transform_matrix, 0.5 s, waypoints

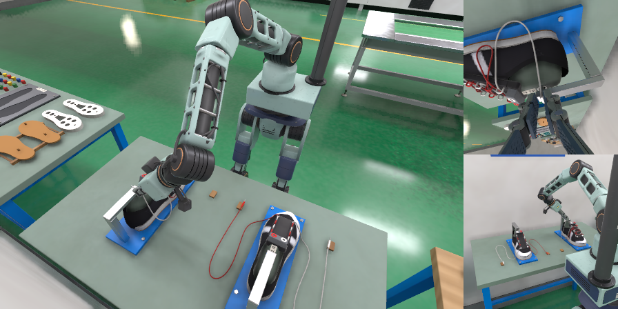R 650 -186 171, -1 -70 -72, 100 -1 0, 12. Base. Camera 892 206 698, -64 -30 -71, -44 90 2
matrix: 0.004 1.000 -0.005 0.650 0.715 -0.006 -0.699 -0.186 -0.699 -0.001 -0.715 0.171; gripper: 0.012
base: 0.000 0.000 0.000

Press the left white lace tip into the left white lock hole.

matrix: 0.003 1.000 -0.005 0.650 0.716 -0.006 -0.698 -0.190 -0.698 -0.001 -0.716 0.165; gripper: 0.001
